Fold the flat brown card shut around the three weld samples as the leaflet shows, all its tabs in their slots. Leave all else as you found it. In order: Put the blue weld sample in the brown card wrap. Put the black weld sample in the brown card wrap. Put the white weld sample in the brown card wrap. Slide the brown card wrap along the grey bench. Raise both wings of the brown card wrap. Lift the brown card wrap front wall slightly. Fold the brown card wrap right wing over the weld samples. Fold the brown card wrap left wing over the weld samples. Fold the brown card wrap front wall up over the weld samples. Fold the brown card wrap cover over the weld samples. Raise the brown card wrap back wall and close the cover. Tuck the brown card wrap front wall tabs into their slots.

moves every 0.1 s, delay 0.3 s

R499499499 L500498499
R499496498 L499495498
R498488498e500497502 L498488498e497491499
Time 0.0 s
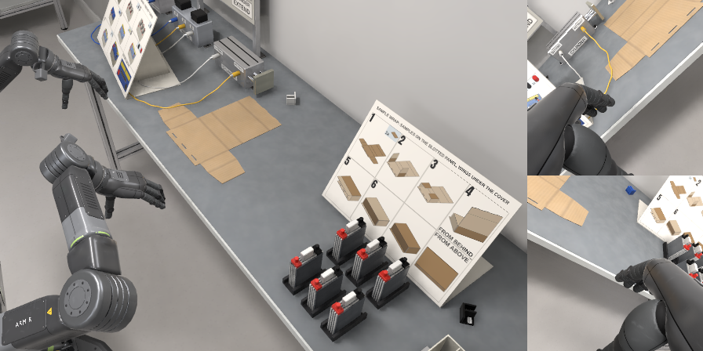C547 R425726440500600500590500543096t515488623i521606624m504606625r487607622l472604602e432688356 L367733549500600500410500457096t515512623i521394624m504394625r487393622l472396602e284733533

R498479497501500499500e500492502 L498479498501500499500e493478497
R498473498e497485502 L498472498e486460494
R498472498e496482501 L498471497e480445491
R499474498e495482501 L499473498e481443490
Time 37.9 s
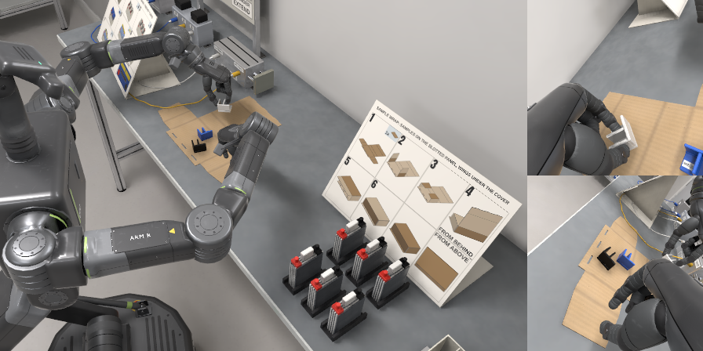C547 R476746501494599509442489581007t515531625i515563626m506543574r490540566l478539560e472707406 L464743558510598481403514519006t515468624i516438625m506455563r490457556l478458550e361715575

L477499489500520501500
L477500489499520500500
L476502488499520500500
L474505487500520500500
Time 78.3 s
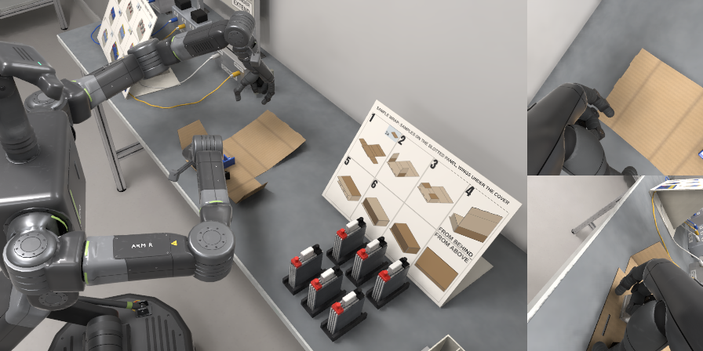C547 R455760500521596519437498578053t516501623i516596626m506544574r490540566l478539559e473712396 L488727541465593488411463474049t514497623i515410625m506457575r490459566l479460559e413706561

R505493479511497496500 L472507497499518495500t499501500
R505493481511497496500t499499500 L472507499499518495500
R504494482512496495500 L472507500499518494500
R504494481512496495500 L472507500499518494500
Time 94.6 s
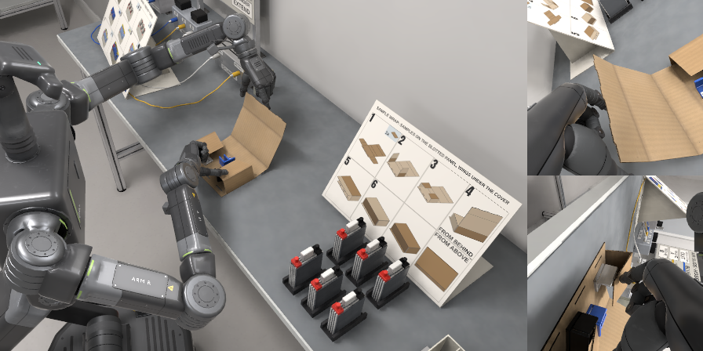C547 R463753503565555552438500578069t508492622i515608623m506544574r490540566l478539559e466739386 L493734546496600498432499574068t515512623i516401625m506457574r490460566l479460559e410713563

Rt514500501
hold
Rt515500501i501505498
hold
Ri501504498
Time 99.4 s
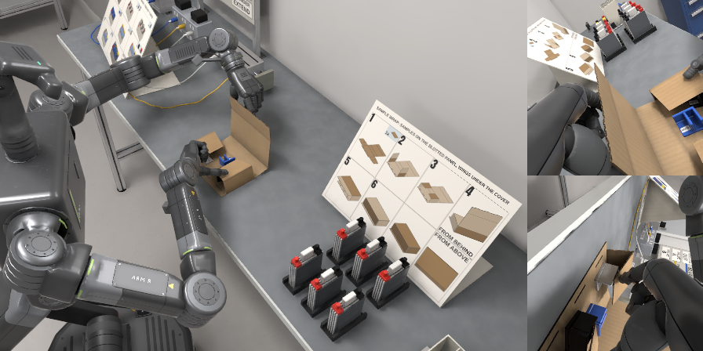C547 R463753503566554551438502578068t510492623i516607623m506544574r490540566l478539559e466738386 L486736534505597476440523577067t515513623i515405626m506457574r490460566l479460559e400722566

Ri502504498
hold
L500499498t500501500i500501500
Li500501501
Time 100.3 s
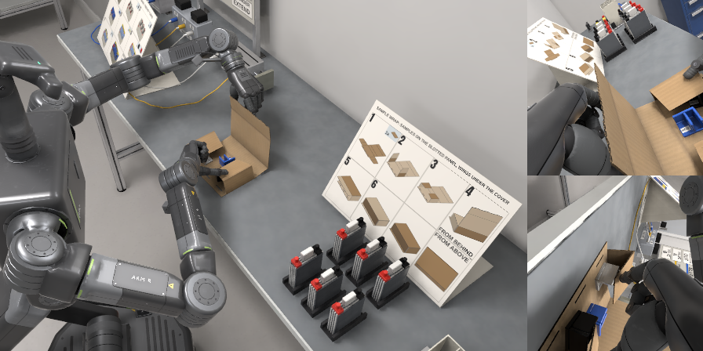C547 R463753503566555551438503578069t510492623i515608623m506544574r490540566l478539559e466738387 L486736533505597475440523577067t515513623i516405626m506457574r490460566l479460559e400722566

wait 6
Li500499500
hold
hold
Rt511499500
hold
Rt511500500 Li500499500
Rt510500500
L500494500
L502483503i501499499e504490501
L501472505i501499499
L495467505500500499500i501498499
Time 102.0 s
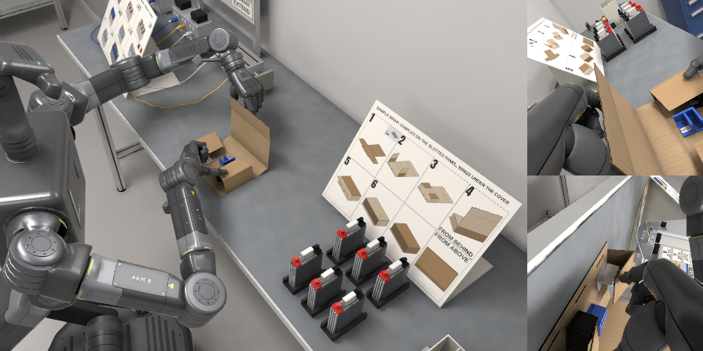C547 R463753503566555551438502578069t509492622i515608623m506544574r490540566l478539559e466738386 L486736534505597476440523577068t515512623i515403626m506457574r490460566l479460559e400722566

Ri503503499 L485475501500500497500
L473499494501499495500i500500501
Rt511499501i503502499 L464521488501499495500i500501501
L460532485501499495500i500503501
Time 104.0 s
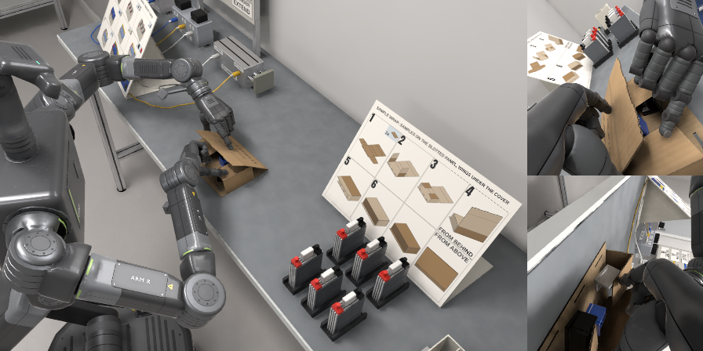C547 R463752503566555552437501578067t510492622i514604624m506544574r490540566l478539559e466738386 L468749521520595477440530574074t515518621i513402625m506457574r490460566l479460559e373723573

L496498500
Lt500496501
Ri504506497 Lt500497501i503507502
Lt500498501i502507502
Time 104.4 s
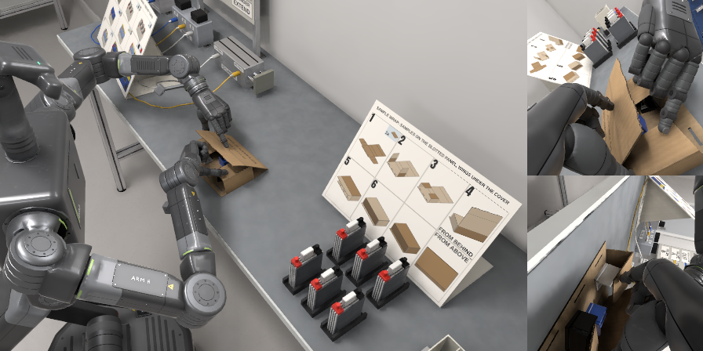C547 R463752503566555551438501578069t510492623i515608623m506544574r490540566l478539559e466738386 L465747523519595477440530574067t515509624i518399625m506457574r490460566l479460559e371721574

hold
Lt500499500i501507501
hold
Rt512499500i503505498 Lt500499500i500506501
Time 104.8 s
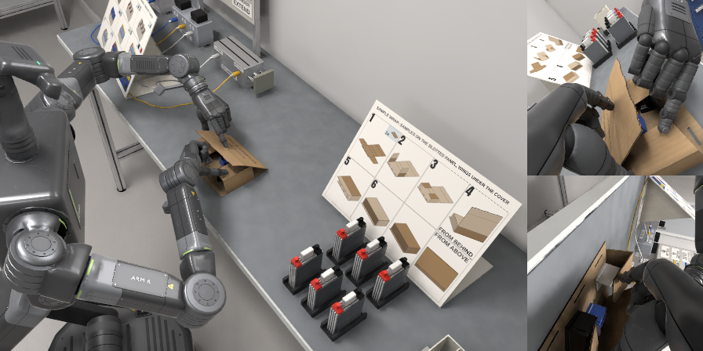C547 R463752503566555551438501578069t510492623i515608623m506544574r490540566l478539559e466739386 L465747523519595477440530574067t515510624i518399626m506457574r490460566l479460559e370721574

Lt500499500
Rt512500501i503504498 Li501507502
Ri503503498 Lt501499500i501508502
Lt501500501i501509502
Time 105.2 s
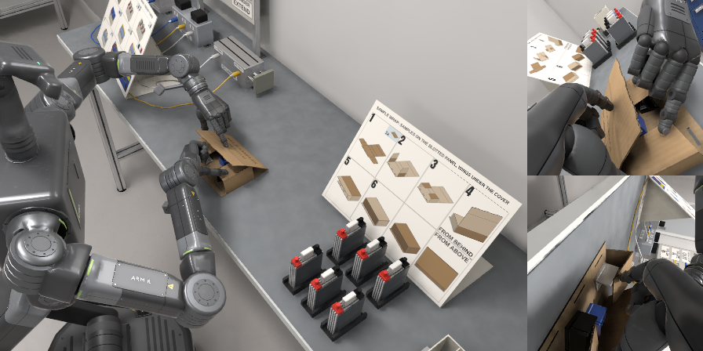C547 R463752503566555551438501578069t510492623i516609622m506544574r490540566l478539559e466739386 L465747523519595477440530574068t515511623i517400625m506457574r490460566l479460559e370721574

Ri502503498
Rt511500500i502502499
Li501508502
hold
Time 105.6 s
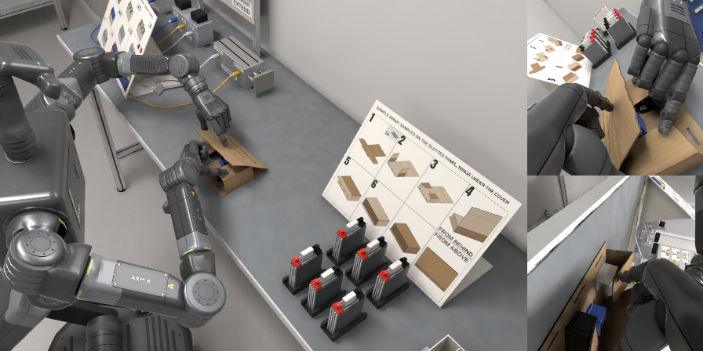C547 R463752503566555551438501578069t510492623i516609622m506544574r490540566l478539559e466738386 L465747523519595477441530575068t515512623i516401625m506457574r490460566l479460559e370721574

Rt510500500
Rt509500501
Ri502502499
Rt510501501 Lt500500499
Ri502502499 Li501507501
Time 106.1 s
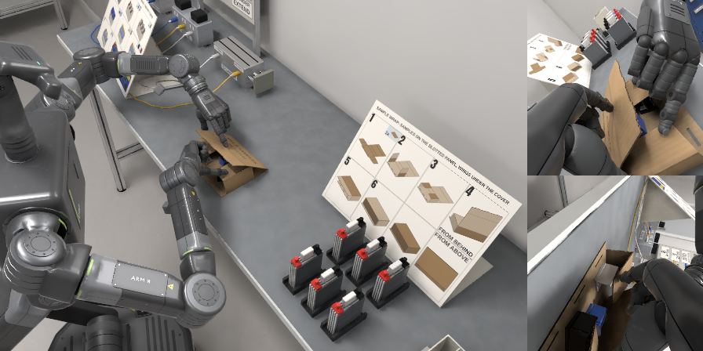C547 R463753503566555552438501578069t510492622i516608623m506544574r490540566l478539559e466738386 L465747523519595477441530575068t515512623i515401626m506457574r490460566l479460559e371721574

hold
Ri502502499 Lt500501500i501506501
Ri502502499 Lt500500501
Rt511501501 Lt500500501i501507502
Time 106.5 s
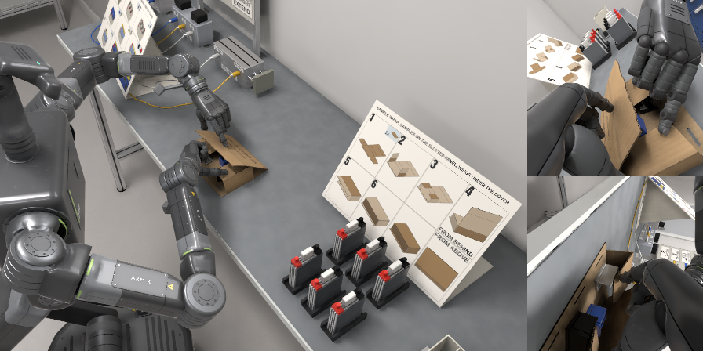C547 R463753503566555552438501578069t509492623i515608623m506544574r490540566l478539559e466739386 L465747523519595477441530575068t515511623i515401626m506457574r490460566l479460559e371721574

hold
Ri502502499
Rt511501501
Li502507501
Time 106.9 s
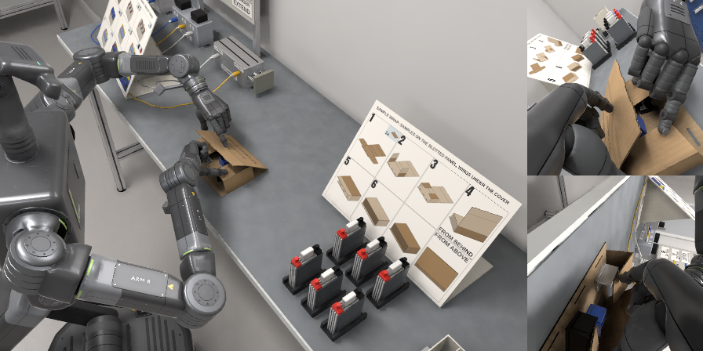C547 R463753503566555552438501578069t509492623i515608623m506544574r490540566l478539559e466739386 L465747523519595477441530575068t515512623i515401626m506457574r490460566l479460559e370721574

Ri502502499 Li502506501
Rt512501501
hold
hold
Li502507502
Rt512500501
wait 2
Rt512500500
hold
Li502506501
Rt509500500 Li501506501
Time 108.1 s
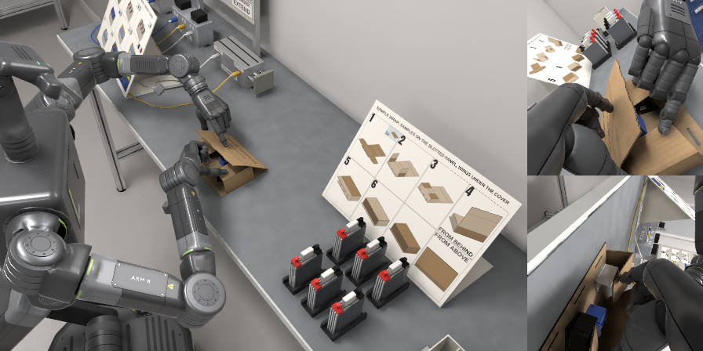C547 R463753503566555552437501578069t510492623i515607623m506544574r490540566l478539559e466738386 L465747523519595477441530575068t515512623i516401626m506457574r490460566l479460559e370721574

Rt509501501
Rt510501501
Rt508501501
Rt510501501
hold
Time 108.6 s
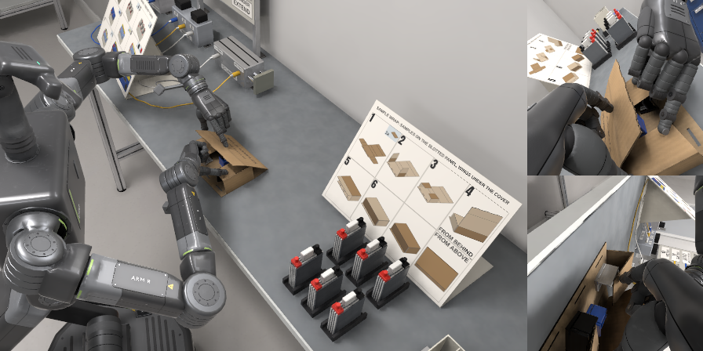C547 R463753503566555552438501578069t509492622i515607623m506544574r490540566l478539559e466738386 L465747523519595477441530575068t515512623i515401625m506457574r490460566l479460559e370721574

hold
hold
Ri502503499 Li502507502
Rt511501501i502503498
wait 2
Li502506501
Rt512501501
Li502505501
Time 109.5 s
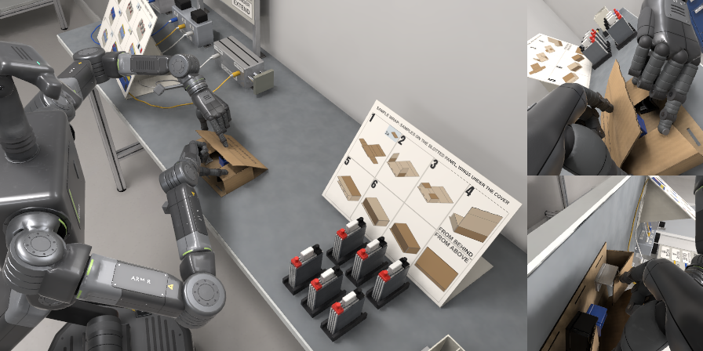C547 R463753503566555552438501578069t509492623i515608623m506544574r490540566l478539559e466739386 L465747523519595477441530575068t515512623i516401625m506457574r490460566l479460559e370721574

hold
Ri503503499
Li501506501
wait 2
Rt512500501 Li502507502
Ri502502499
L499503501498498499500
L497505502494493495500
Rt513500500 L497504502492489493500i501507501
L499501499493488494500
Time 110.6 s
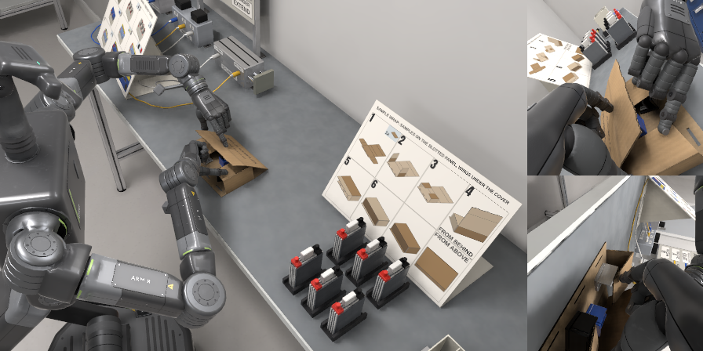C547 R463753503566555552438501578069t510492623i515608623m506544574r490540566l478539559e466738386 L465747523520595477441531574068t515512623i516402626m506457574r490460566l479460559e370721574

R501505498500500502500t512500500 L504500495496491496500
Rt510500500 L507500492i500501500
R501505498501500502500t509501501 L509500490
R501505498i502505498 L509500489500500500500i499499500
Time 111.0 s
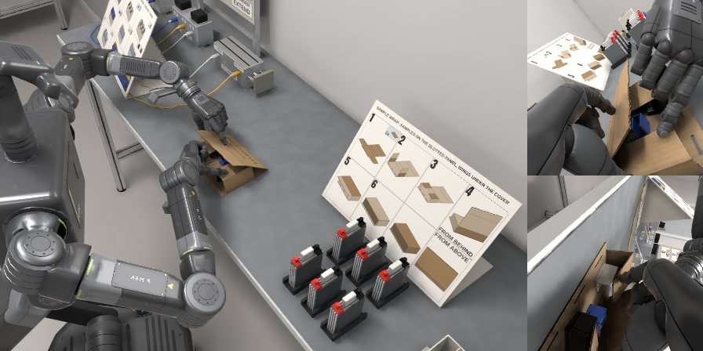C547 R463752503566555552437501578068t510492623i516607623m506544574r490540566l478539559e466738386 L465748523532590471433543561066t515513623i517408627m506457574r490460566l479460559e361716575

Ri502507497 L507500491t501494502
R501505499t510500500 Lt501492503i499499500
Rt510500500i503509496 Lt502490504
Lt503488504i500494499
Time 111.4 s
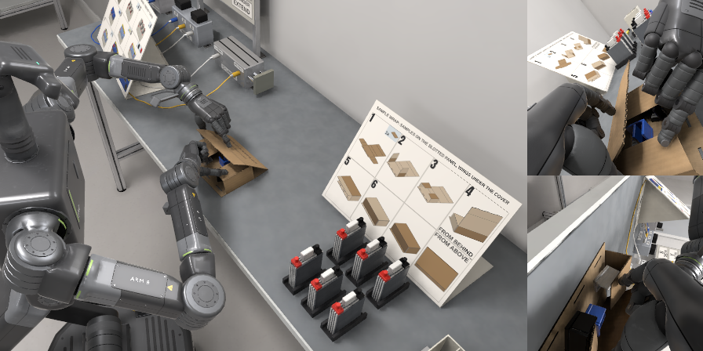C547 R463752503565554553437500578066t510492623i514603624m506544574r490540566l478539559e466739385 L467748520533590472433543560073t514519620i516407627m506457574r490460566l479460559e364719574

Ri503508496 Lt503490504i500490498
Lt503490503i500490497
Rt510500501i503509496 Lt503489503i500494498
R501505499500500502500
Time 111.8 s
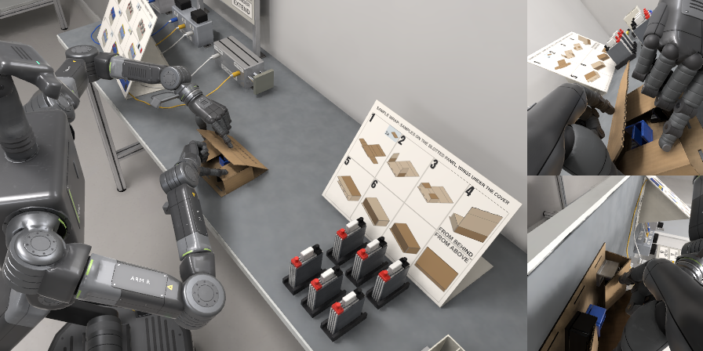C547 R463752503565554552437500578067t510492622i515606624m506544574r490540566l478539559e466739385 L467749520533590472433543560072t514516622i515401626m506457574r490460566l479460559e364719574

Lt503490504
Ri503508496
Rt510501501i503508496
Lt504491503
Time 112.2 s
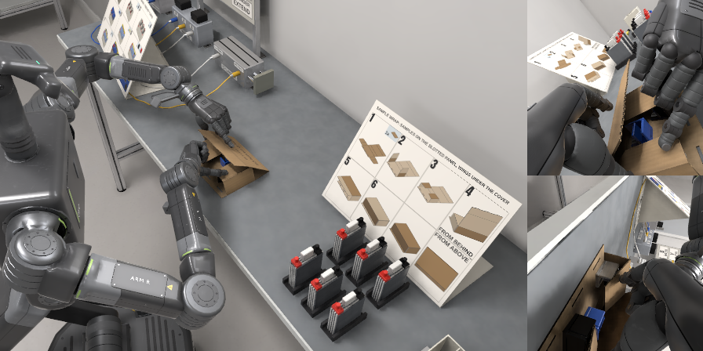C547 R463752503565555552437500578069t511491622i515607623m506544574r490540566l478539559e466739385 L467749520533590471433544560070t514512622i515398625m506457574r490460566l479460559e364719574

hold
hold
hold
Lt505490502
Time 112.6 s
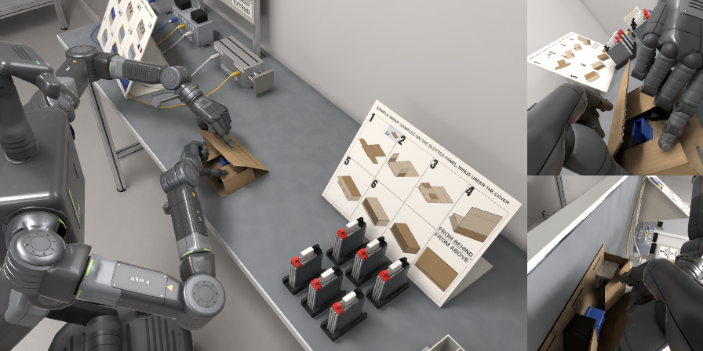C547 R463752503565555552437500578069t511492623i515607623m506544574r490540566l478539559e466739385 L467749520533590471433543560070t514512623i515398625m506457574r490460566l479460559e365719574

Li500495498
hold
Li500494498
Lt505490503i500494498
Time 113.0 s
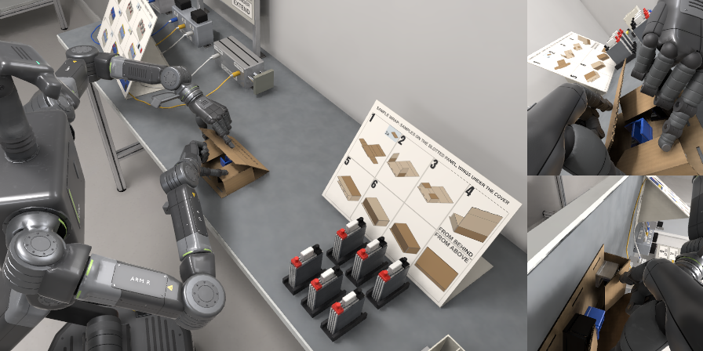C547 R463752503565555552437500578068t511492623i515607623m506544574r490540566l478539559e466739385 L468749520533590472433543560070t514513623i515398625m506457574r490460566l479460559e365719574

Li500494498
Rt510500500
Ri504508496 Lt504491503i501500500
Ri504508496 Li500502501
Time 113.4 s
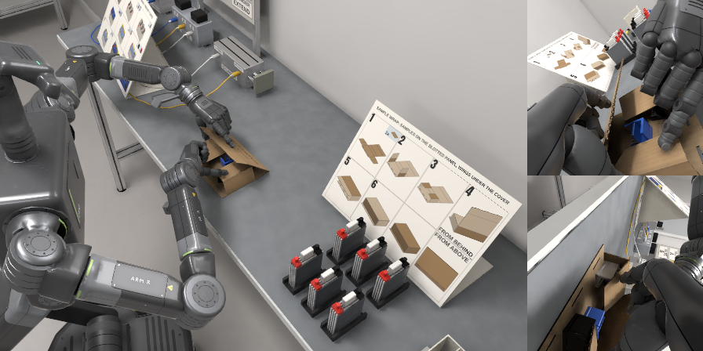C547 R463752503565555552437500578069t511492623i515607623m506544574r490540566l478539559e466739385 L468749520533590472433543560073t515512623i515393623m506457574r490460566l479460559e365719574

Lt505491503i500503501
hold
Ri504507497
Li500502501
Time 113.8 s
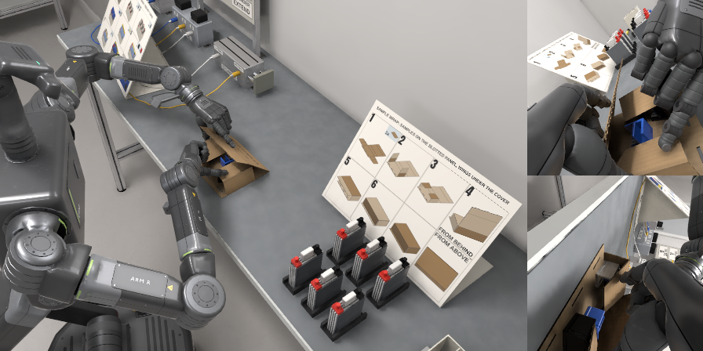C547 R463752503565555552437500578069t511492622i515608623m506544574r490540566l478539559e466739385 L468749520533590472433543560073t515512623i515393623m506457574r490460566l479460559e365719574

Rt510501501
hold
hold
hold
hold
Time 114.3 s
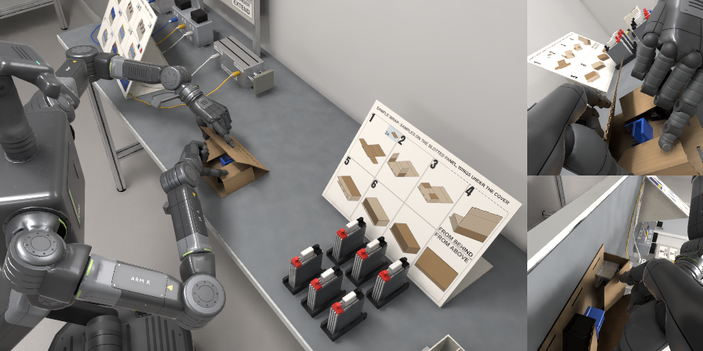C547 R463752503565555552437500578069t511492622i515608623m506544574r490540566l478539559e466739385 L468749520533590472433544560072t515512623i515394624m506457574r490460566l479460559e365719574

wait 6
Li501501501
hold
hold
Ri504506497
hold
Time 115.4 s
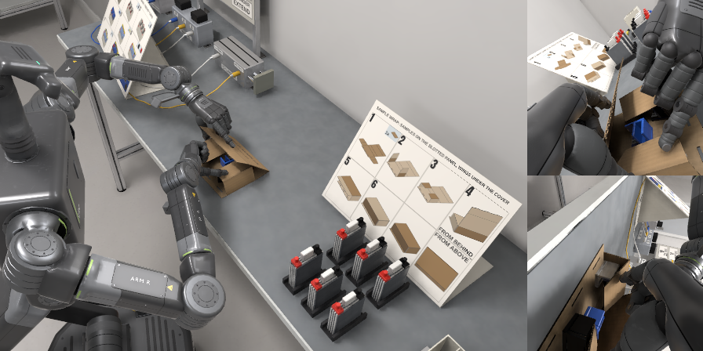C547 R463752503565555552437500578069t511492623i515608623m506544574r490540566l478539559e466739385 L468749520533590472433544560072t515512623i515395624m506457574r490460566l479460559e365719574

hold
Ri504507497 Li500499500
Rt511501501
Lt504491502
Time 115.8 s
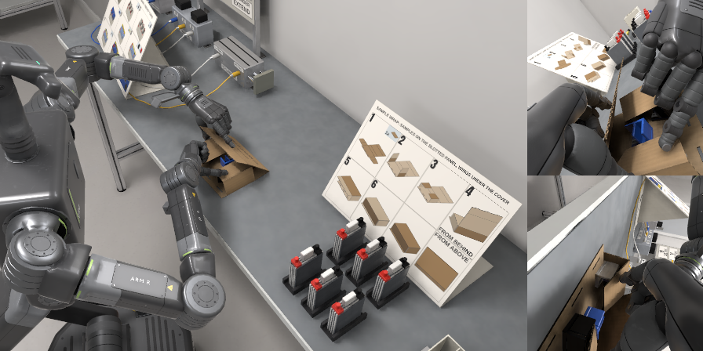C547 R463752503565555553437500578068t511492623i515607623m506544574r490540566l478539559e466739385 L468749520533590472433544560071t515512623i515396624m506457574r490460566l479460559e365719574

hold
hold
hold
Rt511500500
hold
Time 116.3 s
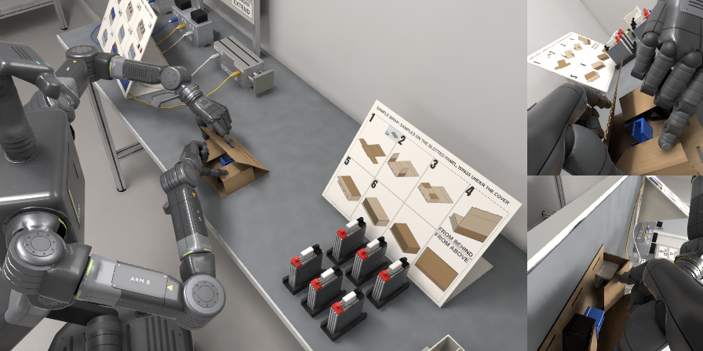C547 R463752503565555553437500578068t511492623i515607623m506544574r490540566l478539559e466739385 L468749520533590472433543560072t515512623i515394624m506457574r490460566l479460559e365719574

Lt504491503
Rt510499500
R500508499498500501500t510499500
R500508499497500500500
R500509499i504508496 Lt505491503
Ri505507497 L501499499
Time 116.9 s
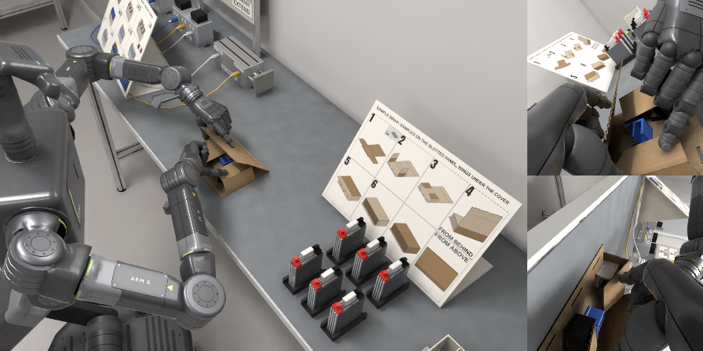C547 R463752503565554553437500578068t511492623i515607623m506544574r490540566l478539559e466738385 L468749520533590472433543560072t515512623i515394624m506457574r490460566l479460559e365719574

R500509499498501501500t509500500i506507497 L498499502
L496499505
Ri507506497 L495499506
Ri508506498 L496499506t503495501
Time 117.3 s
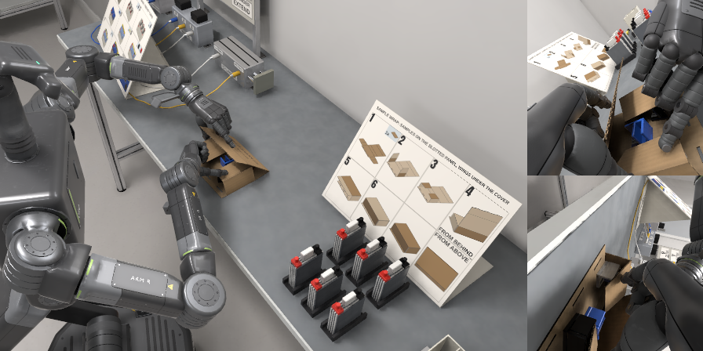C547 R463752503566554552437502578069t511492622i513608622m506544574r490540566l478539559e466738386 L467749520533590472433543560072t515512623i515394624m506457574r490460566l479460559e364719574

Ri508505498 Lt501498500
Ri509504499 L500499501t499503499
Ri509503499 Lt496507498
Ri509502499 Lt496507498
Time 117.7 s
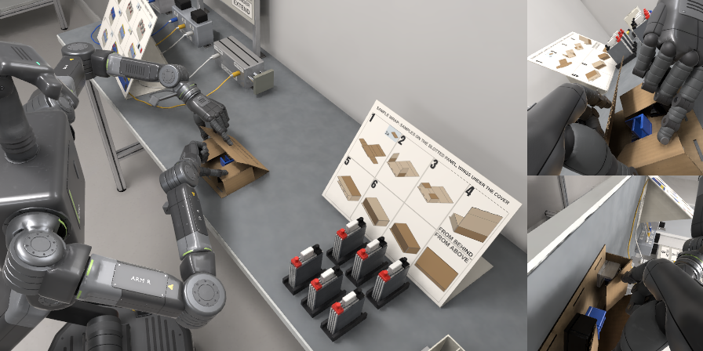C547 R463753503566555552438502578070t511492622i513610622m506544574r490540566l478539559e466738386 L465748522533590471433544560064t519504625i515394624m506457574r490460566l479460559e361716574

Rt511499501i510502500
Ri510501500 Lt499503499
R501508498
Ri510501500 L501500500
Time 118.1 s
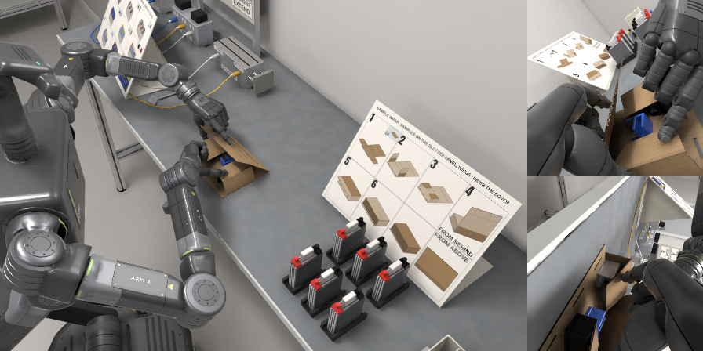C547 R463753503566555552438501578070t511492622i513610622m506544574r490540566l478539559e466739386 L465748523533590471433544560070t516510624i515394624m506457574r490460566l479460559e361716574

Ri510501500 Li500501500
Ri510501500
Ri510501500
Li500502500
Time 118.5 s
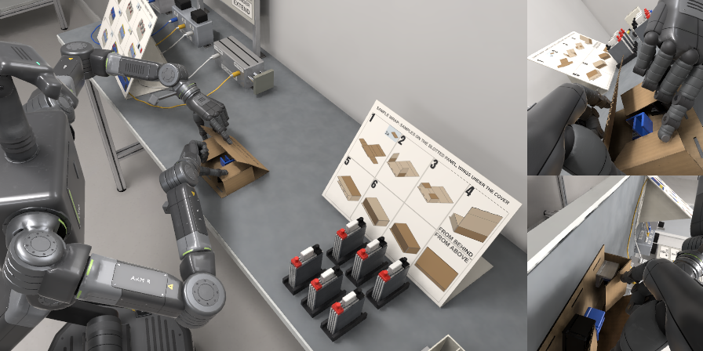C547 R463752503566554552437501578070t511491623i514609622m506544574r490540566l478539559e466738386 L466748523533590471433544560072t515512623i515394624m506457574r490460566l479460559e361717574

Ri510501500 Li501503501
Ri510500500 Li501504501
Li501505502
Ri510500500 Li500506502
Li500506502
Li500505501
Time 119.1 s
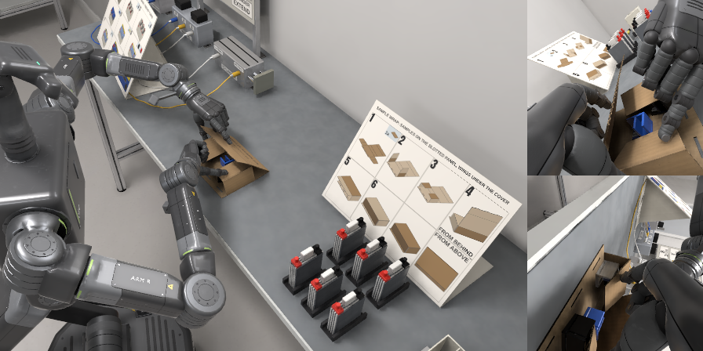C547 R463752503566554552437501578070t512491623i515608622m506544574r490540566l478539559e466738386 L466748523533590471433544560071t515512623i516397624m506457574r490460566l479460559e361717574

Ri510500500 Li500504501
hold
hold
hold
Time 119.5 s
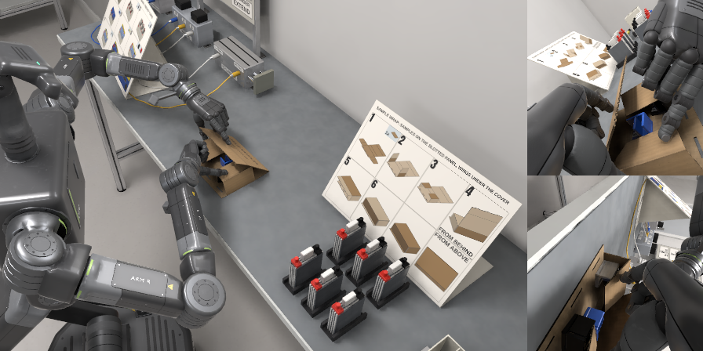C547 R463752503566554552437501578070t512491623i515608623m506544574r490540566l478539559e466738386 L466748523533590471433544560068t515512623i516403626m506457574r490460566l479460559e362717574

Li500501500
hold
Ri510500500 Li500500499
Li500499500
hold
Li500501500
hold
Li501501500
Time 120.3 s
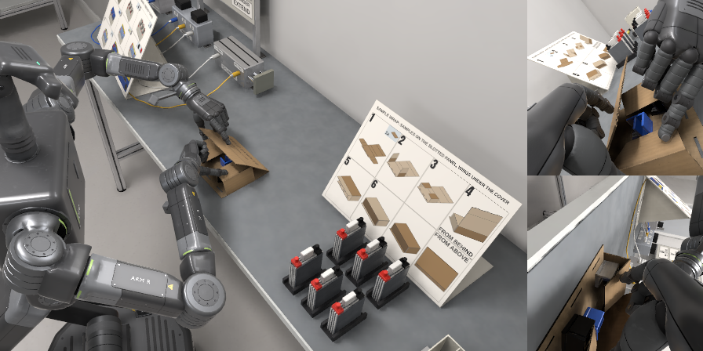C547 R463752503566554552437501578070t512491623i515608623m506544574r490540566l478539559e466738386 L466748523533590471433544560068t515512623i515402626m506457574r490460566l479460559e361717574

hold
hold
Li500502500
hold
Li500502501
Li501502501
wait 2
Rt509501500 Li500501500
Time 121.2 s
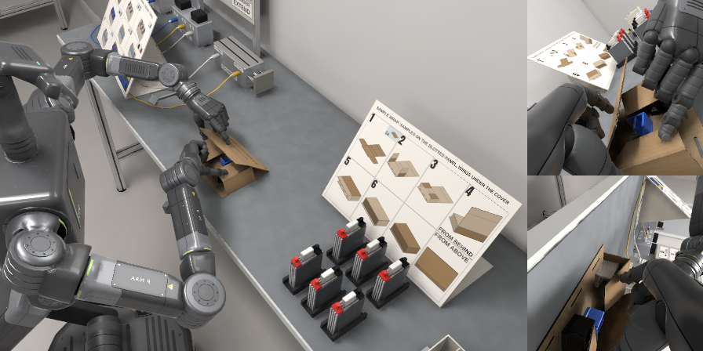C547 R463752503566554552437501578070t512491623i515608623m506544574r490540566l478539559e466738386 L466748523533590471433544560067t515512623i515404626m506457574r490460566l479460559e362717574

hold
hold
hold
hold
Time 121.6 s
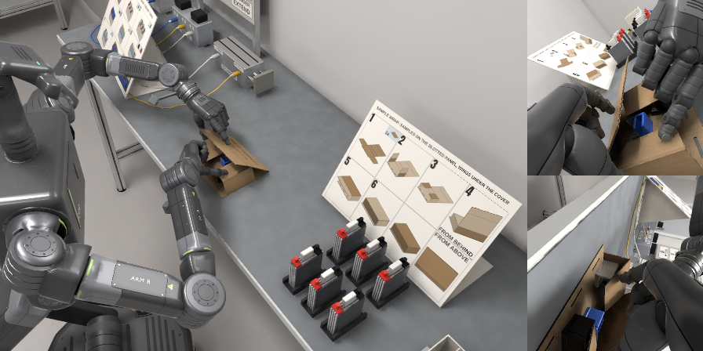C547 R463752503566554552437501578069t512491623i515608623m506544574r490540566l478539559e466738386 L466748523533590471433544560067t515513623i516405626m506457574r490460566l479460559e362717574

Rt508499500 L511500509500504503500
L522501520500507506500
Ri510501500 L532503526501510510500i499501500e549527491
L535506526503512513500e560520488
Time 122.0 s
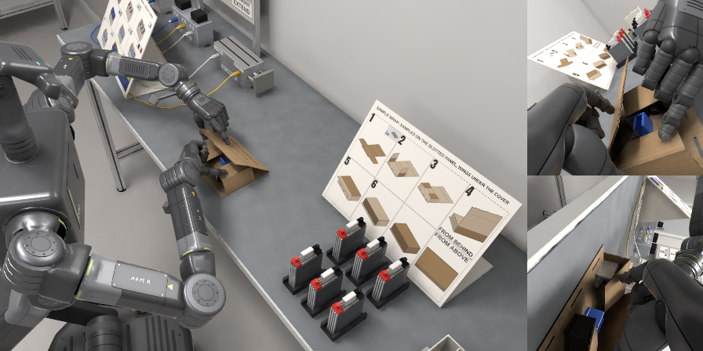C547 R463752503566554552437501578068t512492622i515608623m506544574r490540566l478539559e466739386 L466748523533590471433543560067t515513623i516405626m506457574r490460566l479460559e363718574

R501510497499500498500 L536507521505512514500
R501511497501500495500 L534508515506511515500i500493499
R501511497502500494500 L528509504508509515500i500490498
R501511497502500494500 L524511493509507515500i500491498
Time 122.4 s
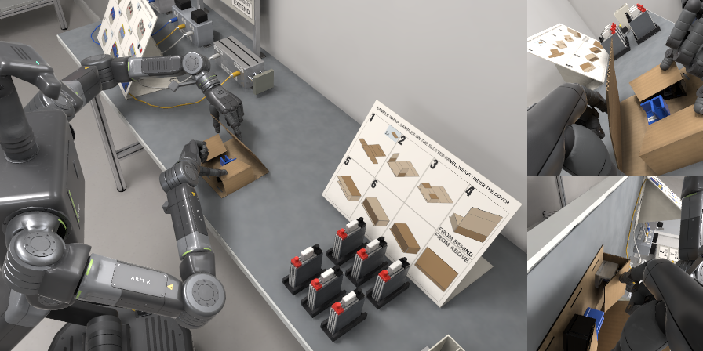C547 R463752503565554552437500578069t512492622i515607623m506544574r490540566l478539559e466739386 L476750532518593469436535569067t515513623i515405626m506457574r490460566l479460559e379726571

R501511497501501495500t509500501 L521512484511505515500
R500511497501500495500i510502499 L518513480511505514500
R501511497502500494500 L513513482509504510500
R501511498502500494500 L508512487506502506500
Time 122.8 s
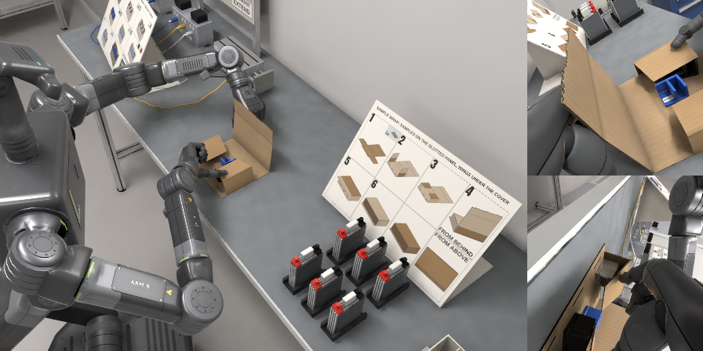C547 R463752503570545556437500578069t512492622i515607623m506544574r490540566l478539559e463744384 L488755535491597478442513580072t515513623i515395624m506457574r490460566l479460559e408725561

Ri509502499 L503507494503501503500
hold
L500500500
R501509498
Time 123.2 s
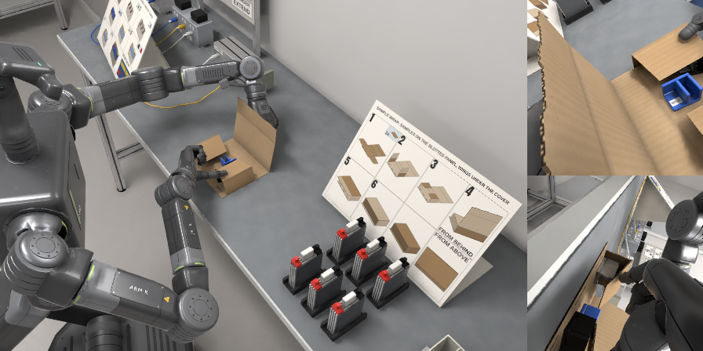C547 R463753503572536559437500578069t512492623i515607623m506544574r490540566l478539559e460748382 L492760529477597489445496583072t515513623i515395624m506457574r490460566l479460559e417724555

R501509498497501500500
Ri509503499
hold
hold
Ri509503499 Li501500500
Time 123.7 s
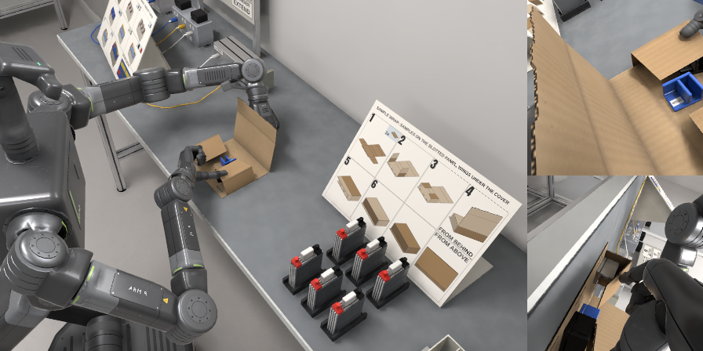C547 R463753503573536559437500578069t512492623i515607623m506544574r490540566l478539559e460748382 L492761529476597490445496584072t515513623i515395624m506457574r490460566l479460559e417724555

hold
Rt510499500
Li500498499
Ri510504498
Ri509504498
hold
Li500497499
Li500496498
Ri509503499
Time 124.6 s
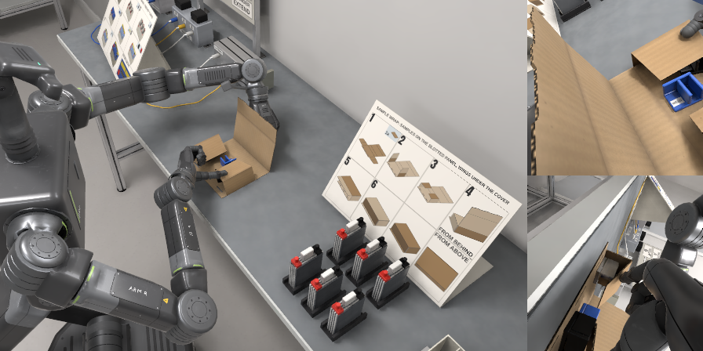C547 R463753503573536559437500578069t512492623i515608623m506544574r490540566l478539559e460748382 L492760529477597489445496584071t515512623i516396624m506457574r490460566l479460559e417724555

hold
hold
Li499496498
hold
hold
Li500495498
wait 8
Li500498499
hold
hold
hold
hold
L499499494500501500500i500497498
L497499489500502500500
L496499488i500496498
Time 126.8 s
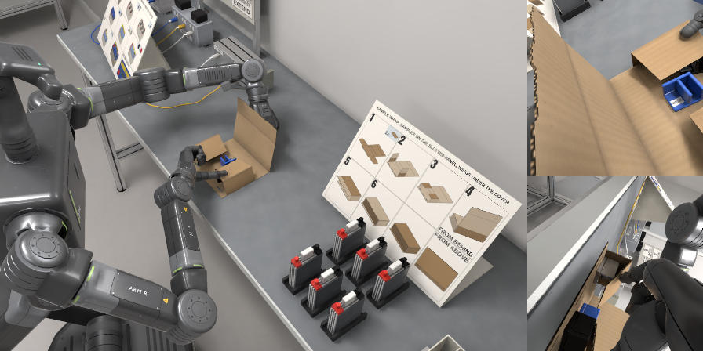C547 R463753503573536559437500578069t512492622i515608623m506544574r490540566l478539559e460748382 L492761529476597490445496584072t515512623i515395624m506457574r490460566l479460559e417724555

L495499492i500495497
L495498496
L496497497i502493497
L497494497i503493497
